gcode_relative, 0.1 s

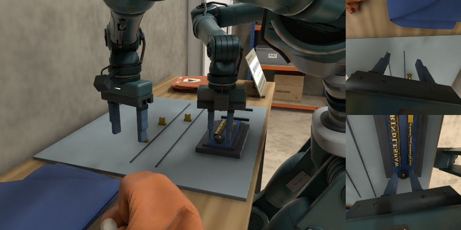R 233 119 57, 0 0 -100, -98 -20 0, 30. L 414 246 90, 0 0 -100, 97 -25 0, 68. Base. Camera 98 796 355, 33 -88 -34, -94 -35 -1

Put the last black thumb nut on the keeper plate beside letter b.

T1 G91 G1 X0.0 Y0.0 Z0.0 A0.0 B0.0 C4.6 S18.4
